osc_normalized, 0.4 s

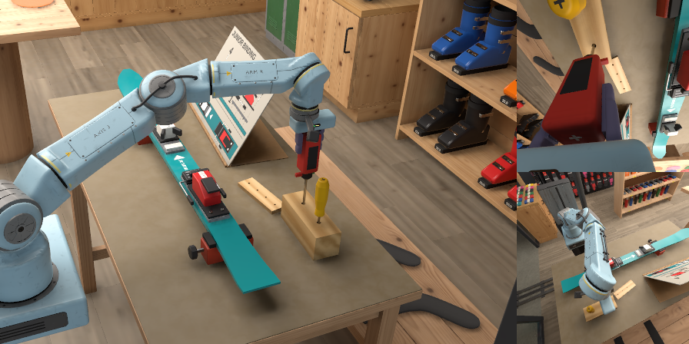R 743 33 238, 0 0 -100, -100 3 0, 41. Base. Camera 37 -1173 1069, 37 75 -55, 91 -41 5

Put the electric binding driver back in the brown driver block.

[0.000, -0.003, -0.200, 0.000, 0.000, 0.000, 0.11, 0.000, 0.000, 0.000]
